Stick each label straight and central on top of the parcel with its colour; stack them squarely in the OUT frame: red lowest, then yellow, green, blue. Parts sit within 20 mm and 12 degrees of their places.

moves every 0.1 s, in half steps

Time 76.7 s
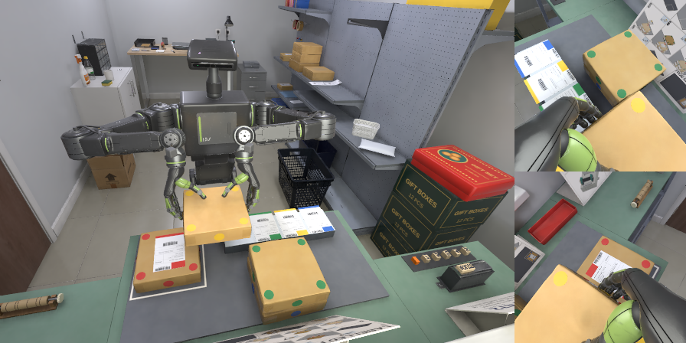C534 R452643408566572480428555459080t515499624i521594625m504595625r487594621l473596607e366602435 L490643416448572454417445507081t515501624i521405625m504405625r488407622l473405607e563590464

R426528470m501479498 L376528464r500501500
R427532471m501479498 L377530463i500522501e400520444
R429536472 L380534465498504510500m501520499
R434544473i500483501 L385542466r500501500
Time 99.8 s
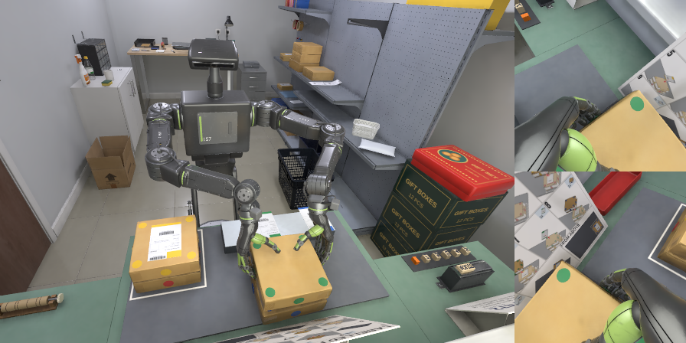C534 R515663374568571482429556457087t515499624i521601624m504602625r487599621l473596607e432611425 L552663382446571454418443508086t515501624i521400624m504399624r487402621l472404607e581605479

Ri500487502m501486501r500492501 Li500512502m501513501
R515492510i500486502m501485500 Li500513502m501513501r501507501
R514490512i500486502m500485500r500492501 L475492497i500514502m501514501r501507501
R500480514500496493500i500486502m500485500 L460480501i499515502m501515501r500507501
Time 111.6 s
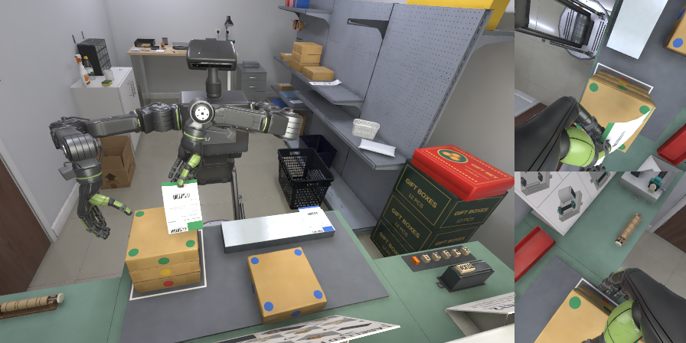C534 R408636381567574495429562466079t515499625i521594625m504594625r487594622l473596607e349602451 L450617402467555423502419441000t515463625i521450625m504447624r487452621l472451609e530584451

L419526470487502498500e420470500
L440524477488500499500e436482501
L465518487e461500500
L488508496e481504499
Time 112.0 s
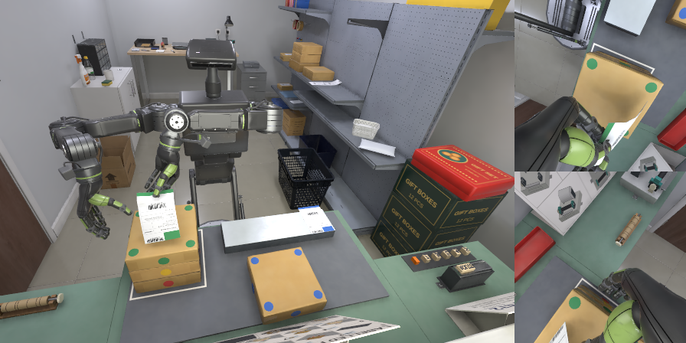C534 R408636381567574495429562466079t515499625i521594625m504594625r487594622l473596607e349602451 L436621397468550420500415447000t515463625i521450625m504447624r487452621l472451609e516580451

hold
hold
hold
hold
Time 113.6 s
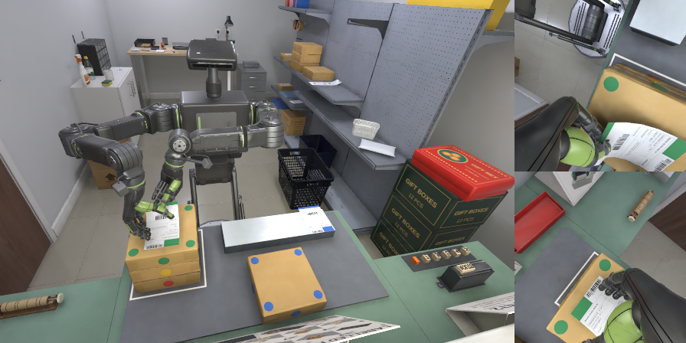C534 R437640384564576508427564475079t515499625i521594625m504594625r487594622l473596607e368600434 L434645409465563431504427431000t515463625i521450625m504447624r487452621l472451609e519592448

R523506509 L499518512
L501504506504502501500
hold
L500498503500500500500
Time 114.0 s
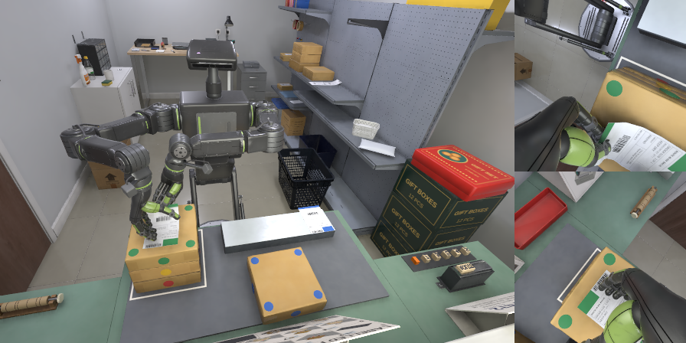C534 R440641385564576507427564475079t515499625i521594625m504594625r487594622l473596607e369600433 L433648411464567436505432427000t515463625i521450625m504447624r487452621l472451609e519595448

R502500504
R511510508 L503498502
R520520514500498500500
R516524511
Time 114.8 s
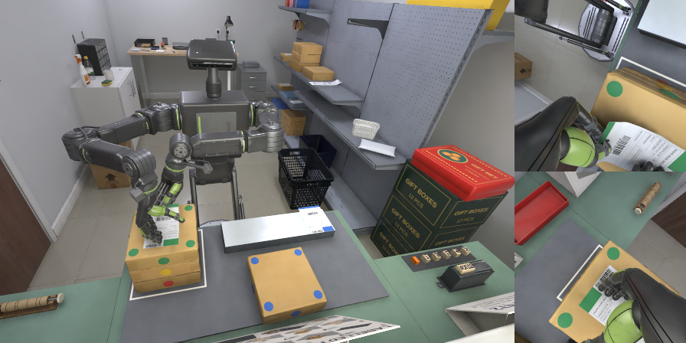C534 R442646386564577508427563474078t515499625i521593625m504592625r488592622l473596607e370602433 L434648411464567435505432427001t515465625i521451625m504446624r487452621l472450609e519595448

Rm500504500 Lt500505500i500491502m500494500r500494500l500495500
Ri500502500r500505500 Lt500514499i501478501m500486501r500481500l500483500
Ri500503500m500505500 Lt500510499i500476499r500483501l500483500
Rr500506499 Lt500505499i500478495r500488500l500488500
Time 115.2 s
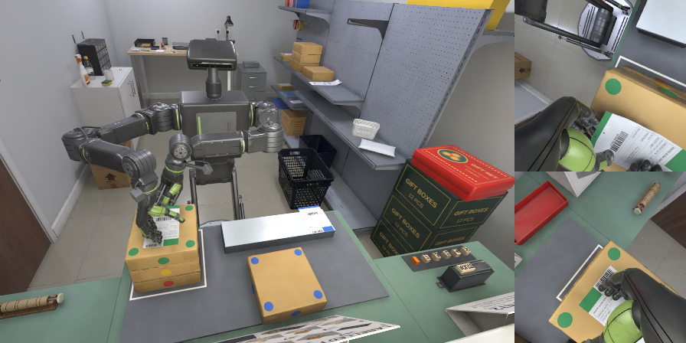C534 R442646386564577508427563474078t515499625i520593626m504592625r487592622l473596607e370602433 L434648410464567435505432427027t515476624i521435625m504432625r487433622l472433610e519595448

Rm500506500r500507499 Li500482496r500495500l500494500
Li500493500
Ri501504499m500506500r500507499 Li500506503r500499500
Li500510503
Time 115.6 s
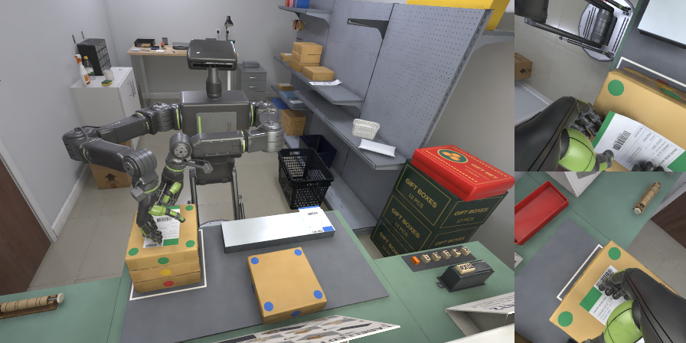C534 R443646386564577508427563474079t515499625i521594625m504593625r488594621l473596607e370602433 L434648411464567435505432427032t515475624i521426625m504431625r487431622l472429610e519595448

Rm500506500 Li500508501
Ri501503500
Rr499507500
R500508503501500498500 L500496503
L497492515
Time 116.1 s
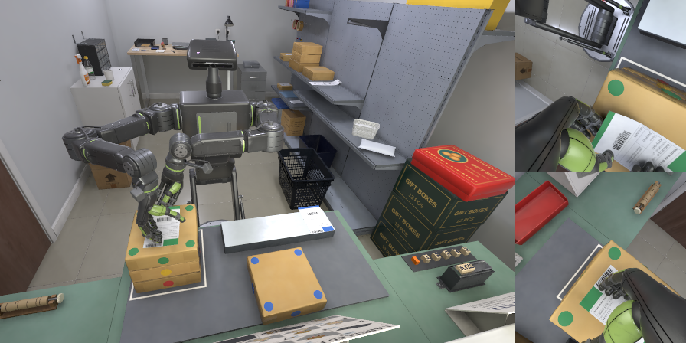C534 R443646386564577508427563474080t515499625i521594626m504594625r488594622l473596607e370602433 L433647411464567435505432427029t515475624i521431625m504431625r487431622l472429610e519595448

Rm500506500 L494488530t500506501i500493500m500493500r500494500l500493500
Rr499507499 L494486537t500518501i500482500m500482500r500482500l500482500
R500506503i502503499 L498482538t500524500i500476500m500477500r501481501l499477497
R500492503 L508480530499508494500m500483500r500483500l501485496
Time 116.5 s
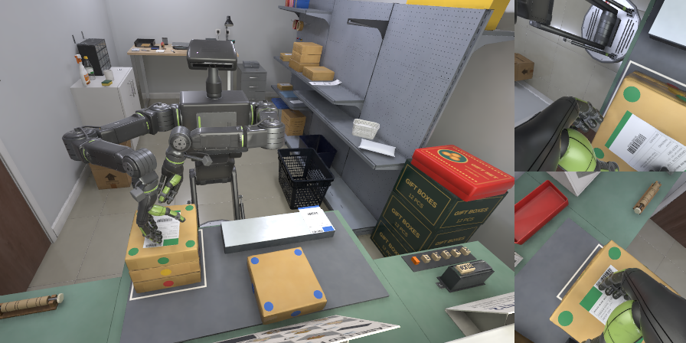C534 R443646386564577508427563474080t515499625i522595625m504595625r488595621l473596607e370602433 L432644419464567435504432427070t515495625i521410626m504411626r488412622l471408608e519592448

R498476506r499507499 L518480523499518487500
R495472521i499499500 L528478520499524484500r500495499
R494476537i499498501m500497501r500497501 L533476519498526482500l500499500
R491484547i499498501m500495500r500494501 L536474518497528480500
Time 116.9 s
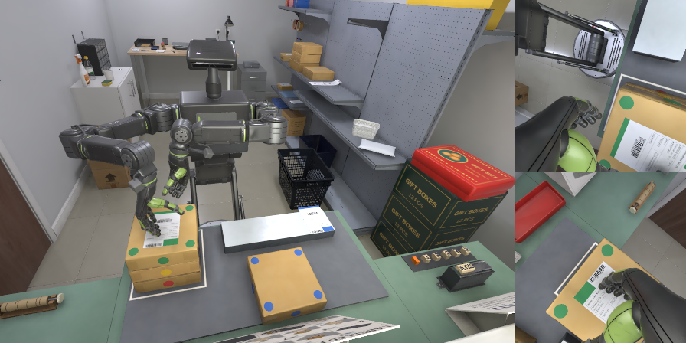C534 R442641391564576508427564474082t515499624i522596625m504598626r487599621l473596607e368600434 L438640422461571441483432429080t515501624i521406626m504406626r488405622l472404606e521588449

R489492551 L535474517498528482500
R489506546 L535476517498526482500
R492516539 L533478516498526482500
R496526524 L528480512499522484500
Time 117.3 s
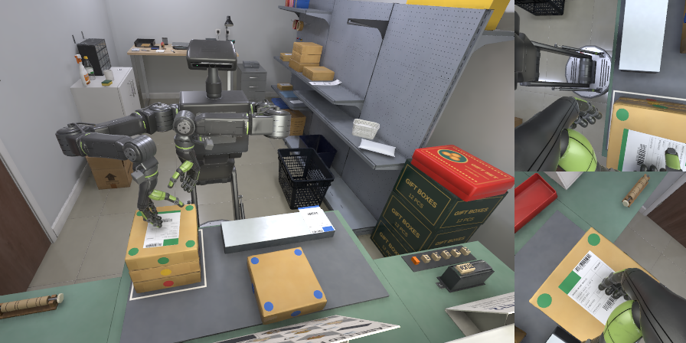C534 R439643400564576508428564474080t515499624i521595626m504595625r487595622l473596607e362601438 L445635425460575448460434436080t515501624i521406625m504406626r488405622l472404607e523584450

R499528509 L522484511499516487500
R500520503 L513492506
hold
L503498500500500500500
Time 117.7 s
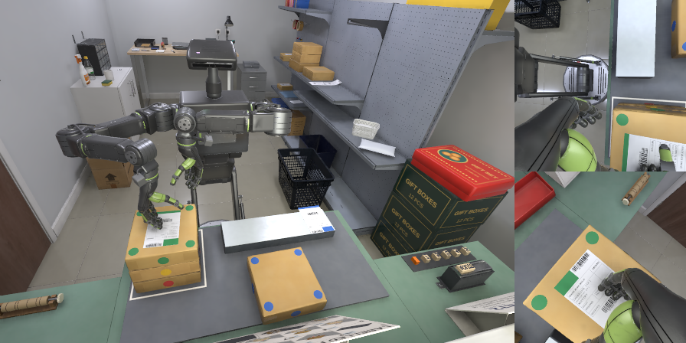C534 R439646400564577508427563474078t515499624i521593626m504592625r487593622l473596607e361603438 L447634426460577450454436438080t515501624i521406625m504406626r488405622l472404607e524582451

Ri499502499r500503500
Rm500503500
R505504503i499503499r501504500 L504500501
R505492503m500504501r501505500 L522500496498504499500
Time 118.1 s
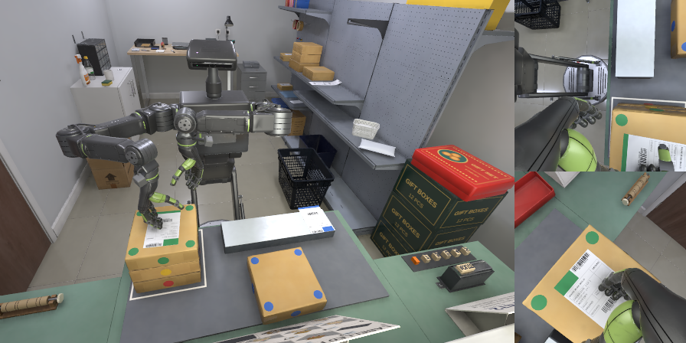C534 R439646400564577508427563474078t515499624i521593625m504592625r487592622l473596607e362603438 L447634426460577450454436438080t515501624i521406625m504406626r488405622l472404607e524582451

R505478503m499504501 L545502488496508495500
R506466502i500501500m499503500r500504499 L573506476495512494500
R509462501i501499501m500499500r499499500 L593512468494516491500
R526468494498500499500e518480488 L606518464492518490500
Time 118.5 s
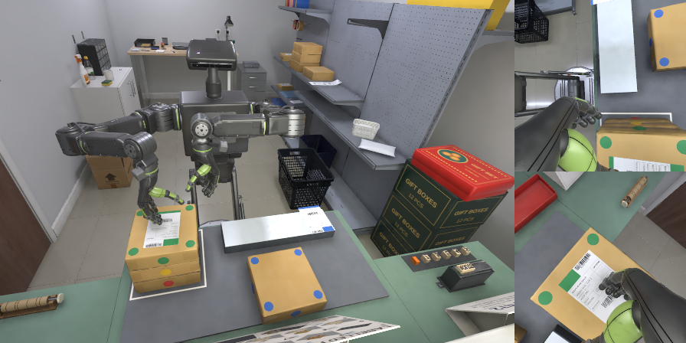C534 R440640400564576508427564474081t515499624i521595625m504596626r488597621l473596607e363601438 L464637420459577451444437446080t515501624i521406625m504406626r488405622l472404607e535583453

R549472486494500498500i500499500r500498500 L607524463492518490500
R572478477491500499500 L607526463491518491500
R587482470490500498500 L608530461491518491500
R595488469490502498500 L607532463491518491500
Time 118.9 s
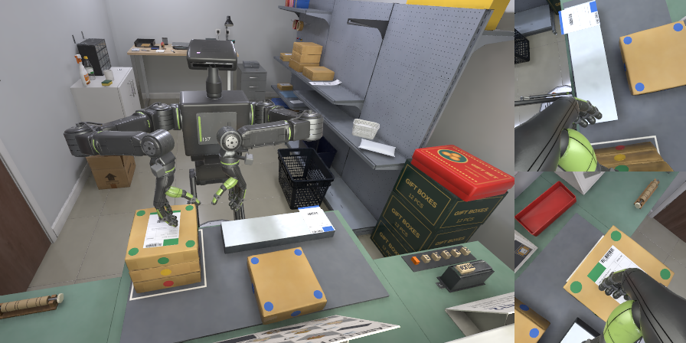C534 R453636395565576504428563471080t515499624i521594625m504595626r488595621l473596607e374597431 L484642412457577452435437457080t515501624i521406625m504406626r488405622l472404607e552587458

R595496469488502499500 L606534464490518490500
R595506469487502498500 L606534464490518490500
R593516468488502496500 L604534463489518492500e558520539
R591526468488502496500 L605536462489518495500
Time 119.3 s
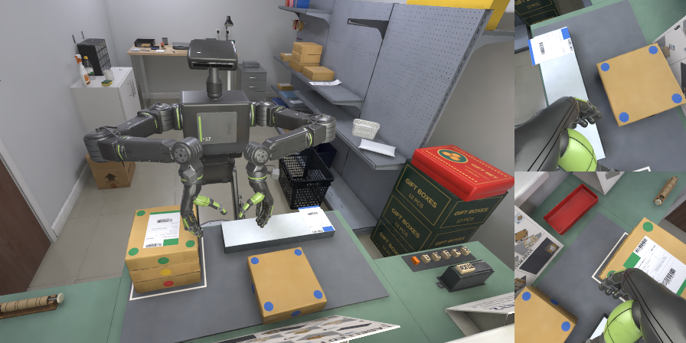C534 R476638386566575497429561466080t515499624i521594625m504595626r488595621l473596607e392597424 L509651402455576453425439473080t515501624i521406625m504406626r488405622l472404607e566592466

R588534469488500496500 L604538463489518495500
R584546471488500496500 L604538463487518494500
R578554472488502496500 L604536463487518494500
R572562475488502496500 L604536463488518496500
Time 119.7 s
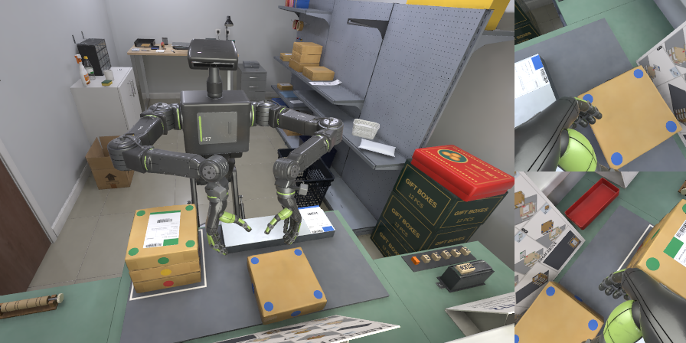C534 R495649378568573490430560461080t515499624i521594625m504595626r488595621l473596607e408601422 L532660394451573453421440489080t515501624i521406625m504406626r488405622l472404607e577599475

R565570477490502498500 L602536462488518496500
R557574479489502495500 L601534464488518496500
R547572482489502495500 L596528465488518496500
R534562487491502496500 L577522471490514498500
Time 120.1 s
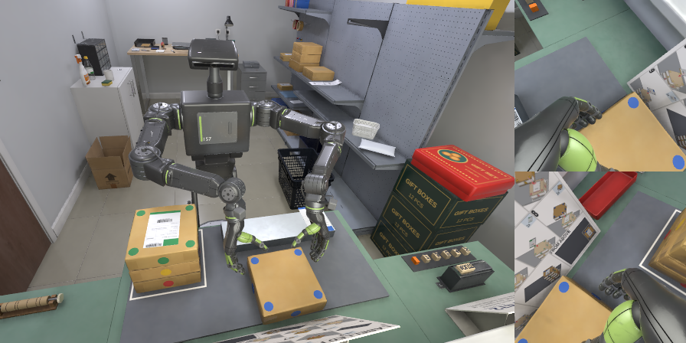C534 R506662374569570485431559458080t515499624i521594625m504595626r488595621l473596607e421609422 L551667387446571454419441503080t515501624i521406625m504406626r488405622l472404607e582605481

R520546492 L555514480491510499500
R507524497496500499500 L527504490
L507498497
hold
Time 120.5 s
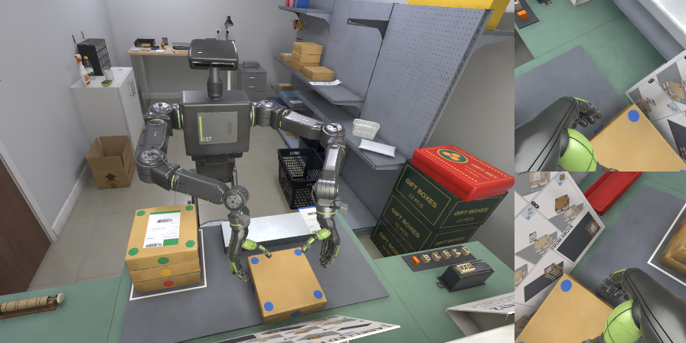C534 R509669373570570483431558456080t515499624i521594625m504595626r488595621l473596607e424613423 L559669384444569454419442509080t515501624i521406625m504406626r488405622l472404607e583607482

hold
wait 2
R497498500 L496496499
hold
L494496501
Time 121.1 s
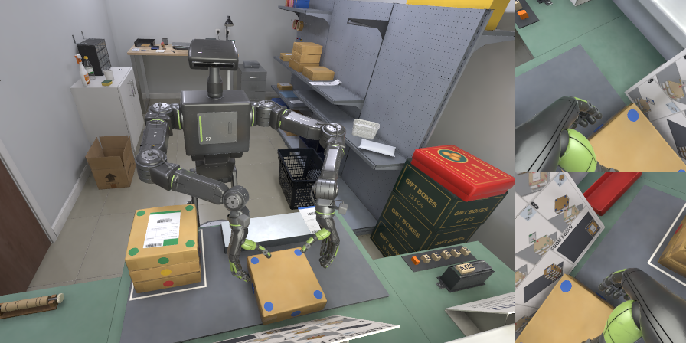C534 R509669373570570483431558456080t515499624i521594625m504595626r488595621l473596607e424613423 L559669384445569454419442509080t515501624i521406625m504406626r488405622l472404607e583607482

R496498502
hold
hold
R497522500 L496520502e497504498
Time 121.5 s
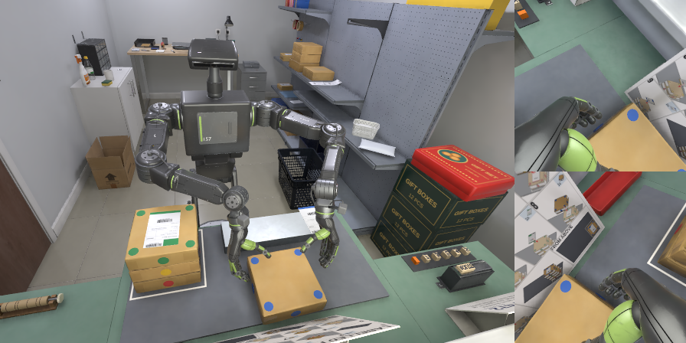C534 R509669373570569483431558456080t515499624i521594625m504595626r488595621l473596607e424613423 L558669384445569454419442509080t515501624i521406625m504406626r488405622l472404607e583607482

R497546498500498500500 L496544502500498500500e492512490
R500558497500496500500 L496558502500494500500
R502556497500494500500 L493558500
R512540501 L482542497500496500500
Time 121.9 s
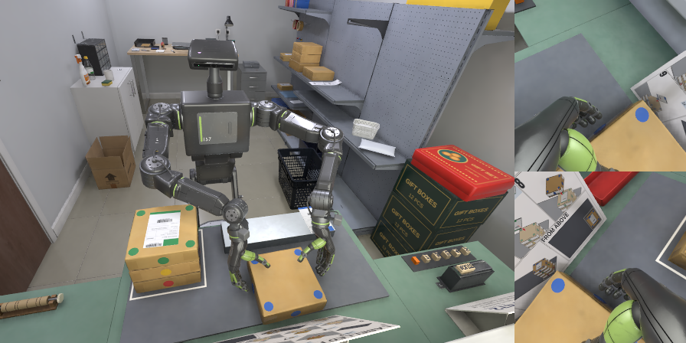C534 R509680372570570485433558454080t515499624i521594625m504595626r488595621l473596607e426619424 L558680384446569453419441507080t515501624i521406625m504406626r488405622l472404607e581611480

R521522508 L473522496
R529506511 L466504496
R529498511 L465498495
R523486509 L472486495
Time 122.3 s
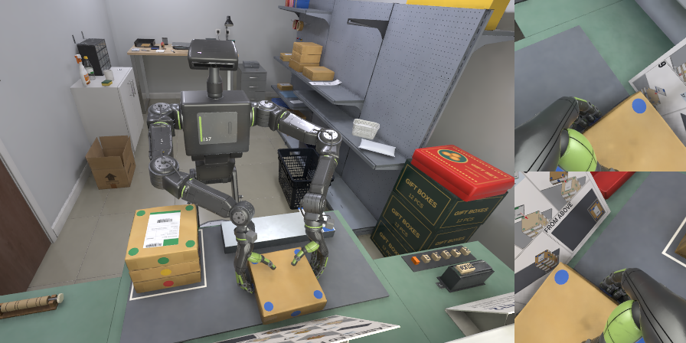C534 R514683373569570485432557454082t515499624i521597625m504597625r488595621l473596607e432621426 L553683383447570452419442506082t515501624i521403625m504403625r488405621l472404607e579612477

R524476512m500497500 L472476495
R520464509501498496500i501494501m500493500 L475464494i500505501
R515456510i501492502m500491500r500496501 L478456497i500508501m500508500r500504501
R514466512i501490502m501489500r500494501 L480466498i500510501m500511500r500506501
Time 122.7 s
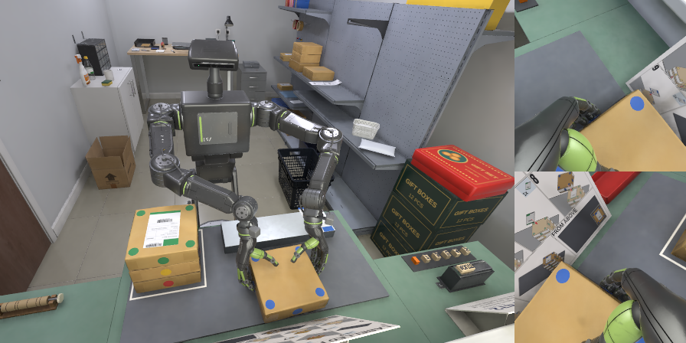C534 R516678372569571484431557455086t515499624i521600624m504601625r488599621l473596607e433618426 L552678382448571452418443504087t515501624i521399624m504399625r487401621l472404607e579610477

Ri500489502m501488500r500493501 Li500512502m500512500
Ri500488502m501487501 L478490497i500512502m500512501r500507501
Ri500487502m500486501r500493501 Li500513502m500513501
R514490512i500487502m500486501r499493501 L476488496i500514502m501514501r500507501
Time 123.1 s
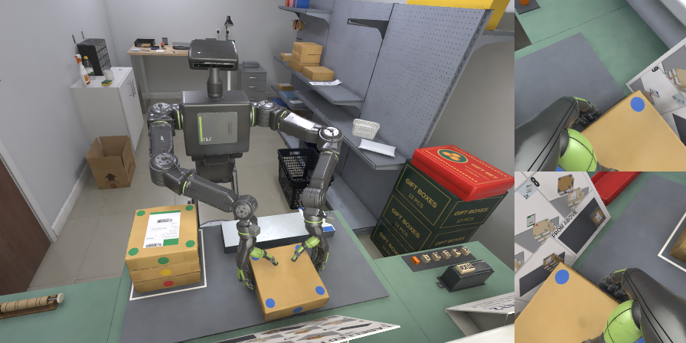C534 R515677372568571484431556455084t515499624i521598625m504599625r488597621l473596607e433617426 L552677382449571452418443504085t515501624i521401624m504401625r487403621l472404607e579609477

R510474514i500487502m500485500r499493501 L470474498i500514502m501514500
R503454517i500487502m500485500r500493501 L460454498i501514502m501514500
R492432519i501486502m501485500r500493501 L448434500i501515502m500515500r500506500
R482420522i501486501m501485500 L439418503497506505500
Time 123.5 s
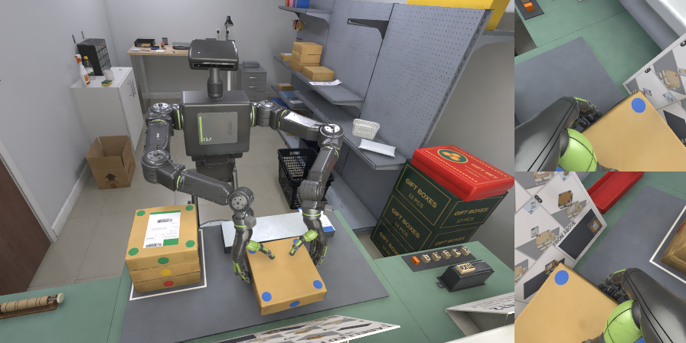C534 R511668373568572483430556455082t515499624i521596625m504597625r487594622l473596607e428613424 L549668383449572452417444504082t515501624i521403625m504403625r487406621l472404607e579606477

R474408523m501485500 L428406505i500515501m500515500
R466402525 L418402509i500515501
R457404526i500487501m500485499 L408406509m501515500r501504501
R450410529 L403410510i500515501e476458478
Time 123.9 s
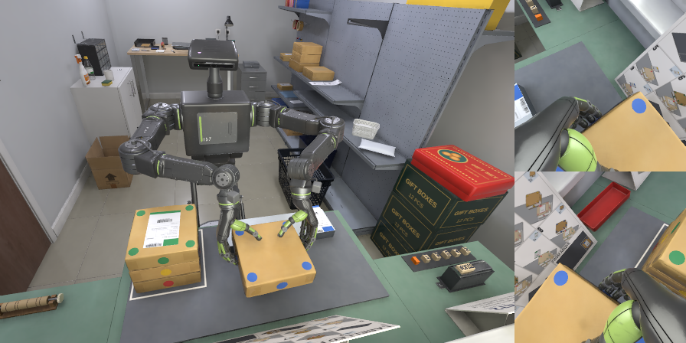C534 R498650376568572483430556456081t515499624i521595625m504596625r488594622l473596607e415604422 L537650385449572452417444504081t515501624i521404625m504404625r488406622l472404607e578598476

R445416530501496491500i500487501r500496500 L396416512497508508500e471458475
R439422531 L389422515m500515500e465460470
R434432532502496494500m500485499 L384430516i500515501r500504500
R429438531i500486501r500497501 L380438518i500516501m500516500
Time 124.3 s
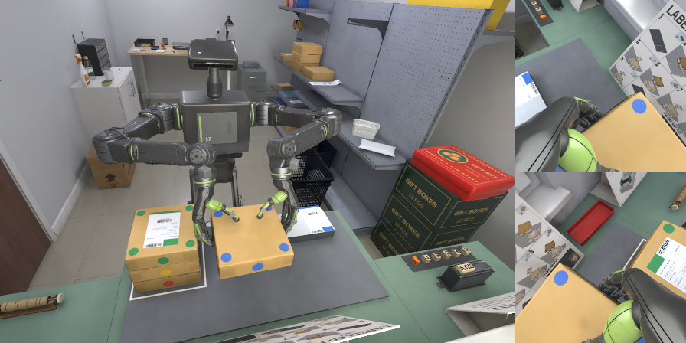C534 R481636380567572482429556457081t515499624i521595625m504596625r488594622l473596607e398596423 L519636389449571452417444505081t515501624i521405625m504404625r488406622l472404607e572589472

R424446532m500484500 L376448520
R421454532 L373456521497508508500i499516501r499503500
R418464533500496493500 L370464521m500516500
R417474532m501483499 L370472521
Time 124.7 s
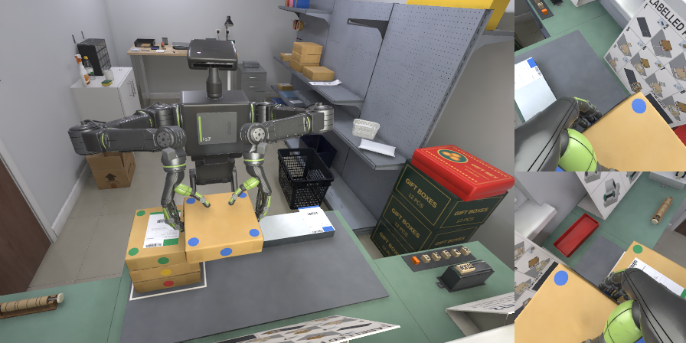C534 R460628385567572482429556457081t515499624i521595625m504596625r488594622l473596607e379594429 L498628393448571453417444506081t515501624i521405625m504404625r487406621l472404607e562583465

R417482532 L369480520i500517501m500517499r500502501
R417488532i500485501r500497500 L370488521
R417496532500496493500m500482499e415514558 L369496523497508508500
R417506532r499497500e421514564 L371504524
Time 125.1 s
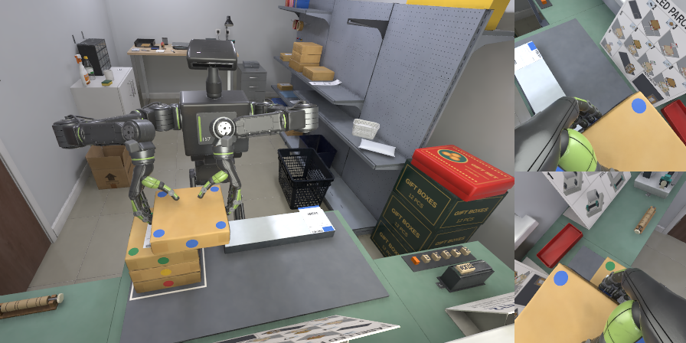C534 R440627389567572481429556458081t515499624i521595625m504596625r488595622l473596607e360596440 L478627397448572453417444506081t515501624i521405625m504404625r487406622l472404607e547579458

R419514531 L375514522
R428524530m501481499 L382524522497506508500i500518501m501518499r501502500
R446534525500496493500i500484501 L400534518
R466540520 L421538515
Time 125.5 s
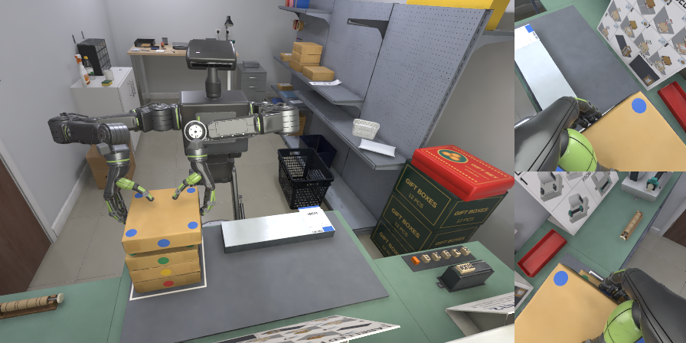C534 R420633393567571481429556458081t515499624i521595625m504596625r487595622l473596607e346601455 L458633401449572453417445507081t515501624i521405625m504405625r488406622l472404607e531581452

R491536516 L447534509r500501500e468542483
R511530512m500480499 L468528504e483542486
R523522509r500498500 L477522501
R523518509 L479516502i500519501m500519499
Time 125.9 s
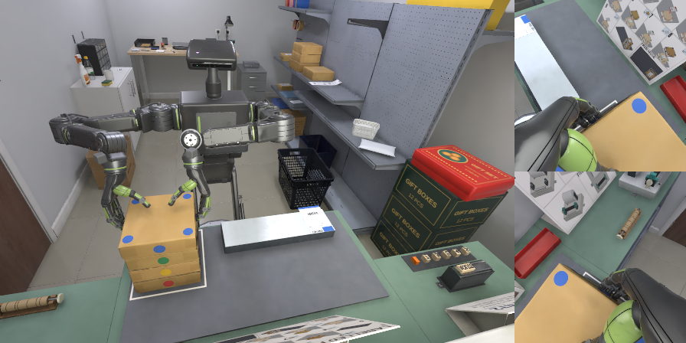C534 R415640394567572481429556458081t515499624i521595625m504596625r487594622l473596607e342603460 L454640402448572453417445507081t515501624i521405625m504405625r488406622l472404607e527587450

R522508511 L478508504
Li500519502m500518500
Rm501480499
Rr500499500 Lr500499500
R521500508 L478500504
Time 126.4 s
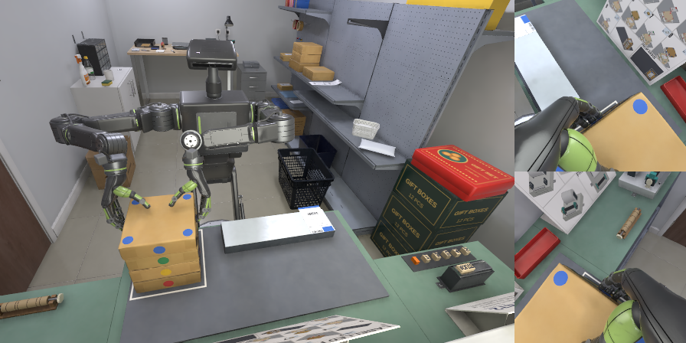C534 R415641394567572481428556458080t515499624i521594625m504595625r487594621l473596607e342604460 L454641402449572453417445507079t515501624i522406626m505406625r488406622l472404607e527587450

R509498504i500484502 L491498506i499517500
R494498501 L508498510t500493500i499506501m499509500r500506500l500505502
R484494498i500487501m500483498r500501500 L521494512t500487500i499497500m500500499r500512500l500511503
R477490498i500492500 L531486512t500487500i500494499m500496499r500512500l500511502
